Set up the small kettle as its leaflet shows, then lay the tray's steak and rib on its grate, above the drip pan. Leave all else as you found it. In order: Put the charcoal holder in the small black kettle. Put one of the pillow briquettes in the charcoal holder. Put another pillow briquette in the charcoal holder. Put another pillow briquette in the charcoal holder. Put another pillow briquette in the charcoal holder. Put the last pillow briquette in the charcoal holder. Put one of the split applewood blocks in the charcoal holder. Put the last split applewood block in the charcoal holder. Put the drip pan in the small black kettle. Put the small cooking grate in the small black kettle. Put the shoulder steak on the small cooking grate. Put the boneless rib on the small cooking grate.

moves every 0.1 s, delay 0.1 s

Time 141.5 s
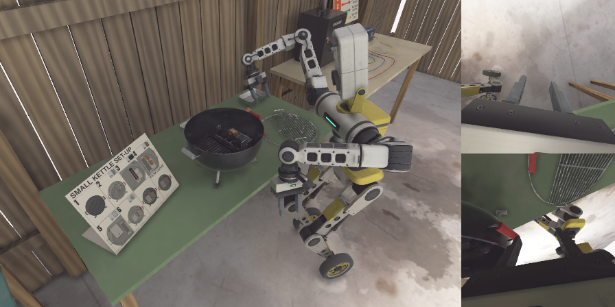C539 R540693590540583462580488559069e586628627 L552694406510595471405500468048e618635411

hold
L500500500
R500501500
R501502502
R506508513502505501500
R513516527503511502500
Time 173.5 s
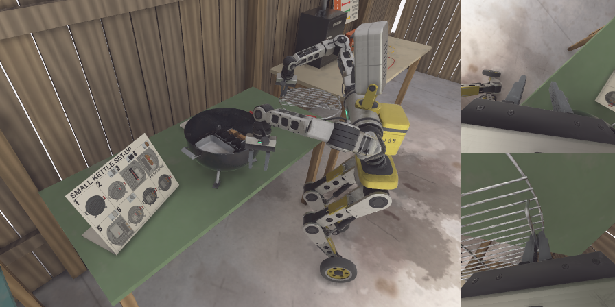C539 R573710638495598521400493507005e643641649 L528694460495595470401500516048e588635434

R503479484500482498500
R504479484500482498500
R505479484500482498500
R506479484500482498500
R506479484500482498500e504500500
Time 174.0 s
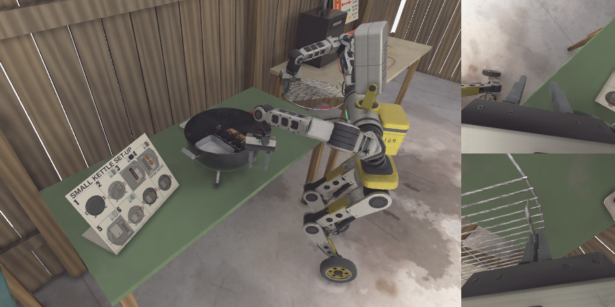C539 R575699629487597518404492472005e648640649 L528694460495595470401500516048e588635434

R507479484501483497500
R508479484501483498500
R509479484501482498500
R510479485501482498500
R510481487501484498500
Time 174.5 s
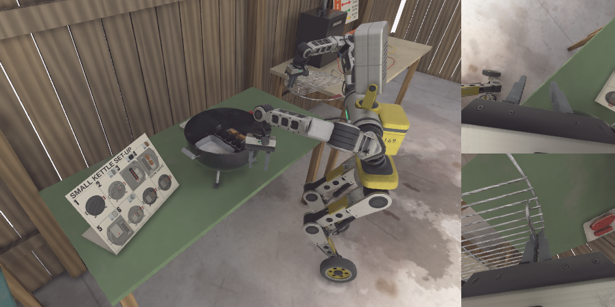C539 R579687620482597513420493441005e652640649 L528694460495595470401500516048e588635434

R508486490501489498500
R505491494501493498500
hold
R501498500
R501499500502500497500
